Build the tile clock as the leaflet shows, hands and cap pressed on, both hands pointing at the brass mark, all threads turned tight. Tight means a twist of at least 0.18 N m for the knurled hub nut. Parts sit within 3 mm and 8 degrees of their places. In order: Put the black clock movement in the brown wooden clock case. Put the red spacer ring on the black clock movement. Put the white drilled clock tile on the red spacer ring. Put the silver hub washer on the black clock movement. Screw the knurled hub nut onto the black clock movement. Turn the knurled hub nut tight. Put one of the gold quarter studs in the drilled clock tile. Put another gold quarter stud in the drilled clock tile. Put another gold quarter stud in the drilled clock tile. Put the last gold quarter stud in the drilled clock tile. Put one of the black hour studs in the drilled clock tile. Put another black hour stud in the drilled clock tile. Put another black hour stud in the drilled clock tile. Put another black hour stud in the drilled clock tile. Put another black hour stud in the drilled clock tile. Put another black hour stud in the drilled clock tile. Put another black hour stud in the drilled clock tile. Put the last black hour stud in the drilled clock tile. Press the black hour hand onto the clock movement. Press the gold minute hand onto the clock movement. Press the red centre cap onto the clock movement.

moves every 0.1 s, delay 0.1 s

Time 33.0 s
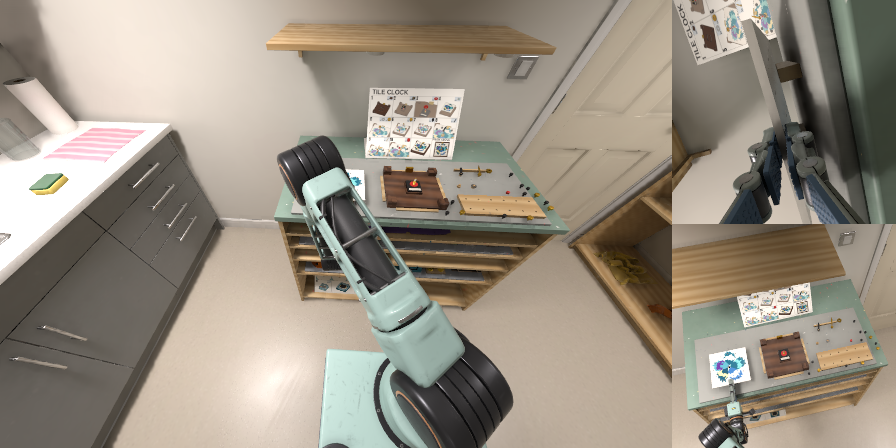C549 R500648409505505600500600495006e488558327

R502491499
R505484500
R518480500502500500500
R532478500
R545483500504501500500
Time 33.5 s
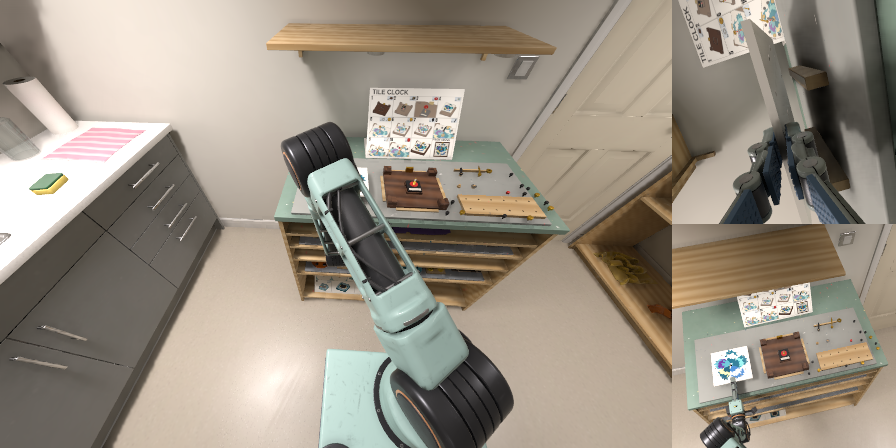C549 R505642408505506600499600494007e491552326

R553488500
R557492500504501500500e521509515
R558494499504501500500
R557495499504501499500
R558496499504502499500e528514516
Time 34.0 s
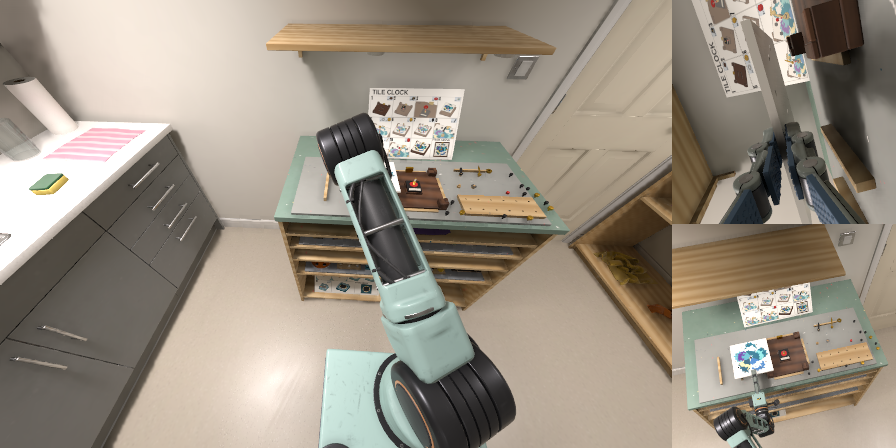C549 R534637408504503600499600497007e504551332

R558497499504502500500e528516515
R557498499504502500500e530517515
R555497499504502500500e532516513
R551498499504502500500e530515511
R539499499e523514508
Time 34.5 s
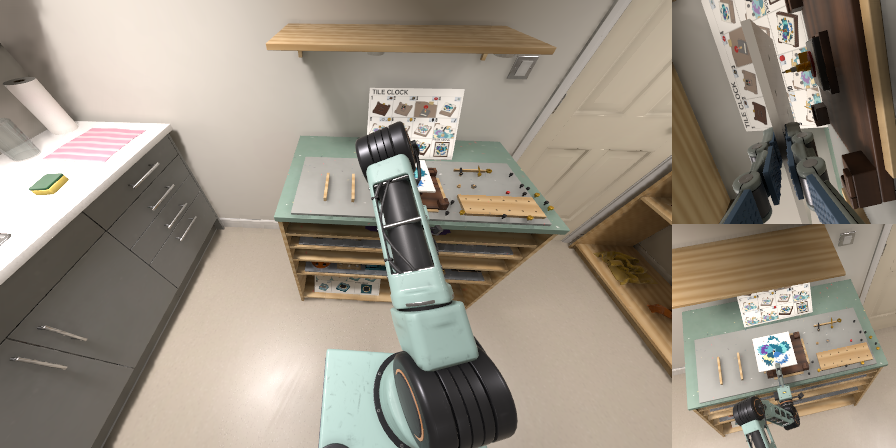C549 R565636408505499600500600501007e520558340

R525498499503501499500
R511498500
hold
hold
hold
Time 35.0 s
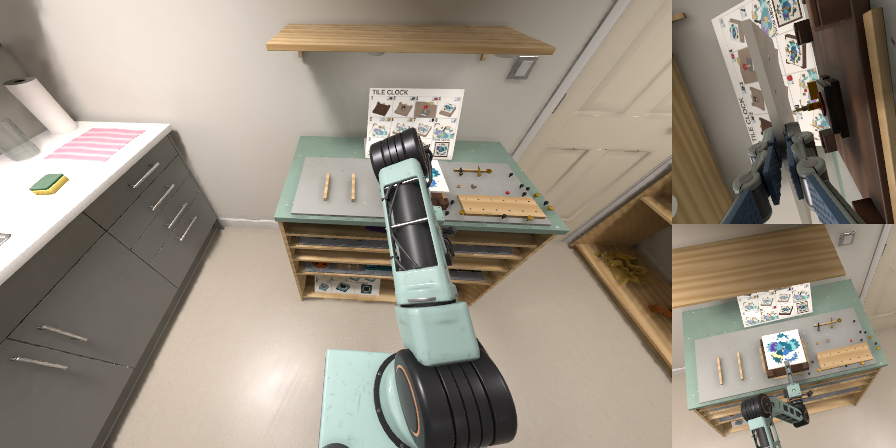C549 R575637408506497600500600503007e527562342

R499503498502499500500
R499508497
R499514498
R500517499
R500515499501499500500
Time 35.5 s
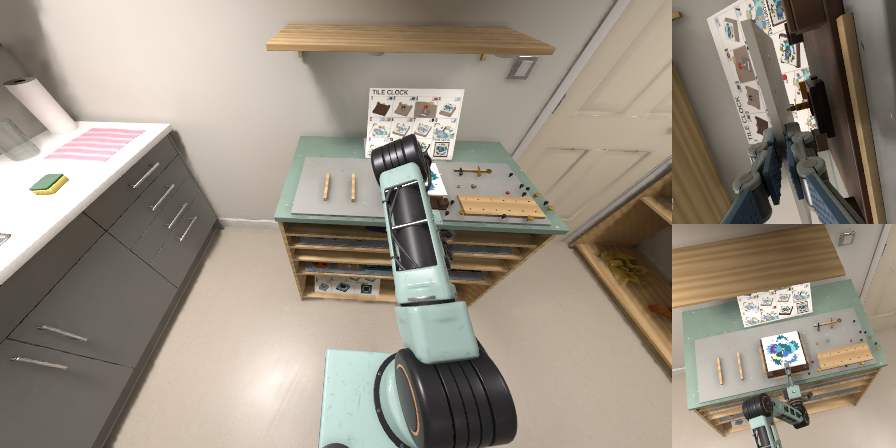C549 R574641408505497600500600503007e528566343

R500513499
hold
hold
R500507499
hold
R500507499495500501500
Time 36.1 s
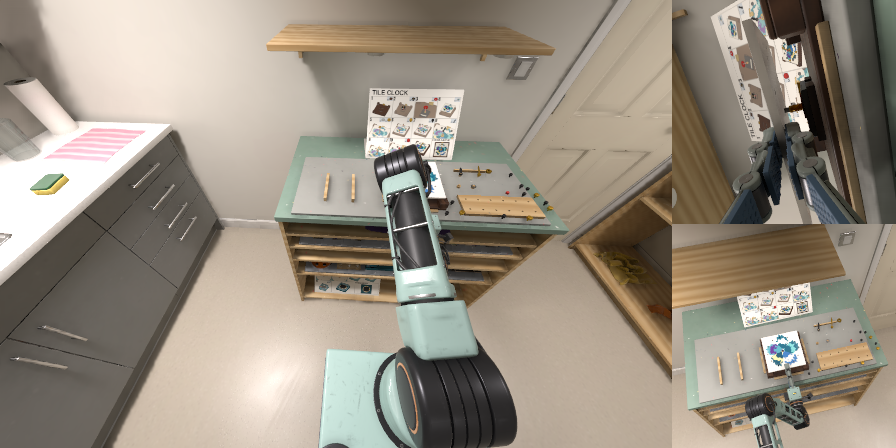C549 R574644408505492600501600508007e531572346

R499510499491501502500e490487497
R499514498486501504500e487481495
R499516498487500504500e491483496
R499516498488500503500
R499513499
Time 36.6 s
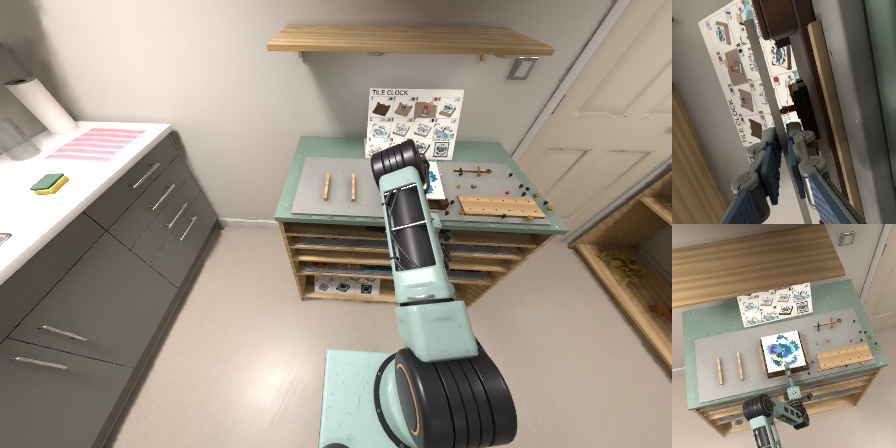C549 R574645408506500600498600500007e529569345

R498503500
R500503500
R501503501
R501504501495499501500
R500505501494499500500
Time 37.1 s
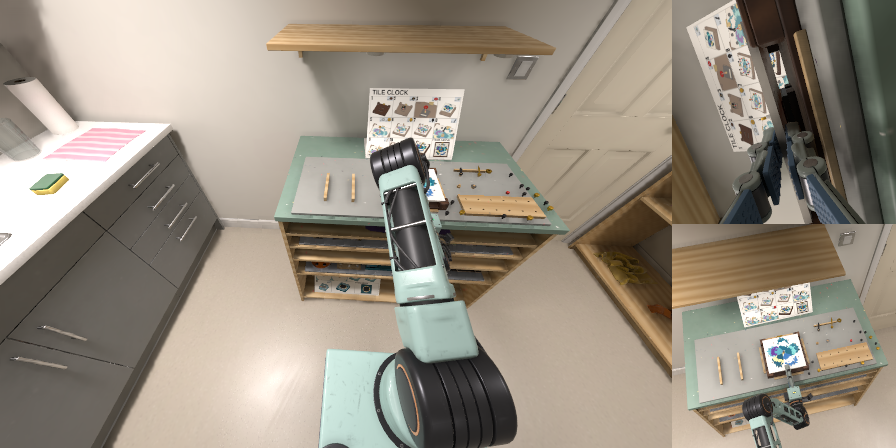C549 R575647408506504600499600496007e528568344

R499505500493499500500
R499505500492500500500
R499505500492500500500
hold
hold
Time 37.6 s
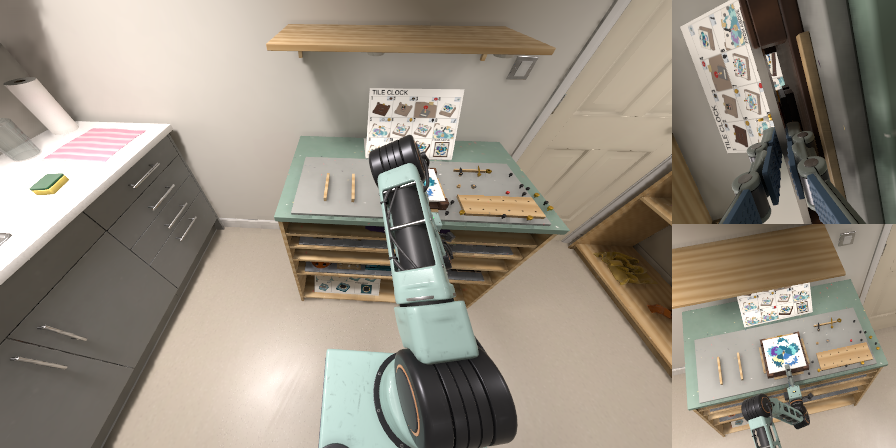C549 R575647408506507600500600493008e528566344

R499504500491499501510
R498503500488499501507
R498502498487500501500
R498503494488500501500
R499502485e494489495
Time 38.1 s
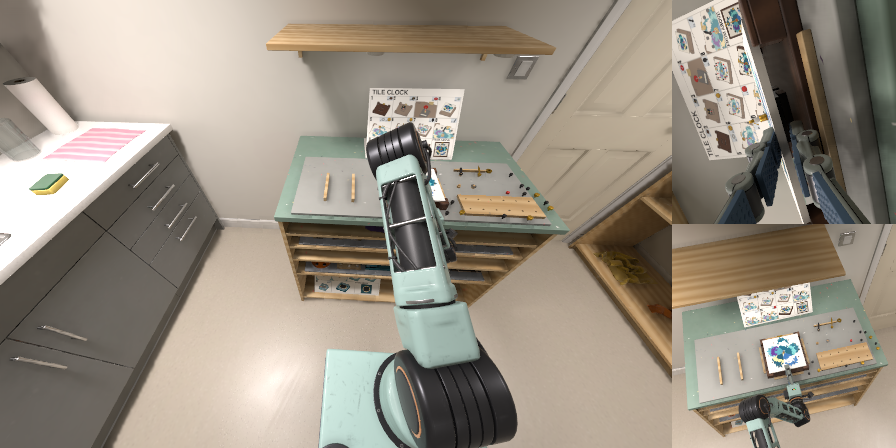C549 R574647407505518598499598482014e526559341

R498501476
R499495472
R498488471497502500520
R496482477489507495500e474458474
R492480483480511491500e453439452
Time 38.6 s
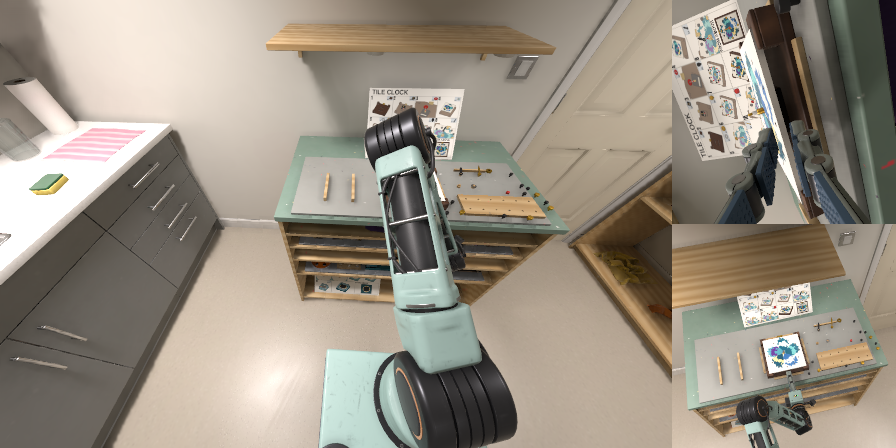C549 R573644394508529596499596472020e524552338

R490483488475512492500e453438440
R491488491472511493500e467445437
R492492493473509495500e487455445
R493494493476505498500e509465459
R494496494478502500500
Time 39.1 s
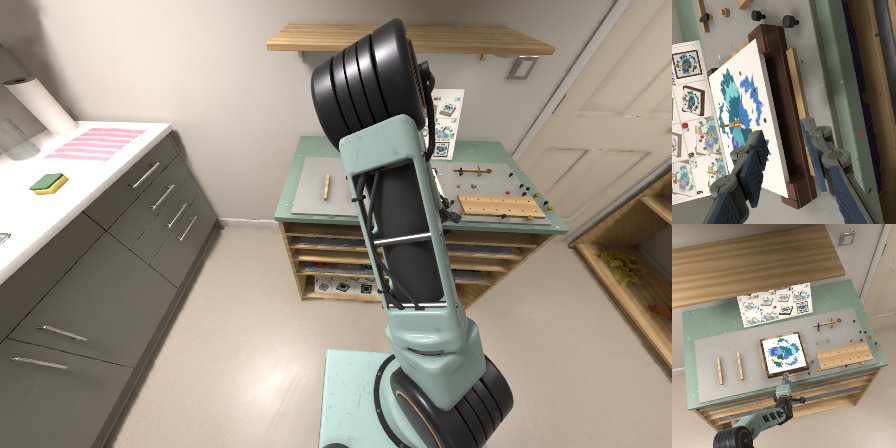C549 R569637389528565571502573432035e507523310

R495497495479501501500
R495497496481500501500
R496495497484499502500e550487488
R496496497486497503500
R495498496487496504500
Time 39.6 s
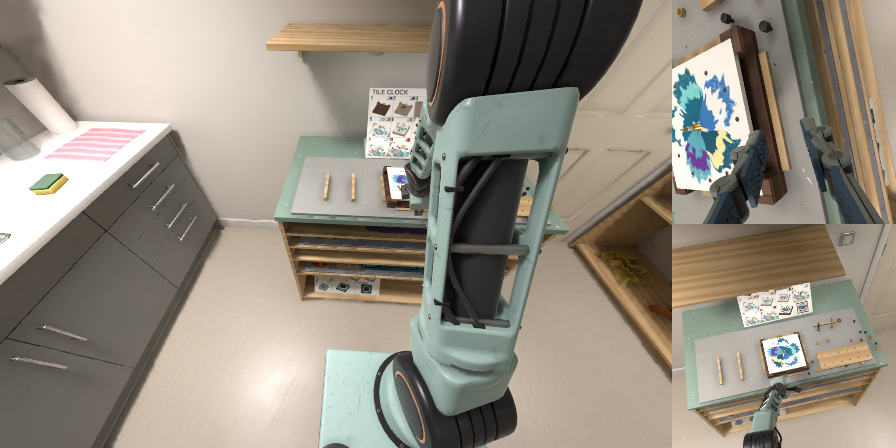C549 R566635387527586544501546411035e527511299

R495499496487497504500
R494500497487497505500e514503507
R493501496483494507500e517507513
R490501494476488512500
R490501494475486514500
